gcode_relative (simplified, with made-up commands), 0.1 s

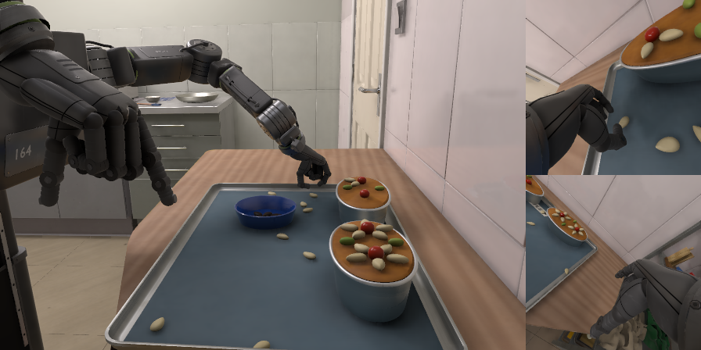R 418 -309 1166, 0 0 -100, 99 13 0, 61, tips 12 -11 103, 13 89 104, 5 36 62, -8 33 55, -18 33 50. L 532 380 952, 0 0 -100, -76 -65 0, 13, tips 14 -22 91, 15 -57 91, 6 -37 62, -8 -34 55, -18 -33 50. Base. Camera 607 -600 1273, -19 94 -28, 98 19 -2

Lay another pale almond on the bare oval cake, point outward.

T1 G91 G1 X0.0 Y0.0 Z0.0 A0.0 B0.0 C0.0 S60.7
T2 G91 G1 X-0.1 Y0.1 Z-5.6 A0.0 B-0.2 C0.6 S12.5
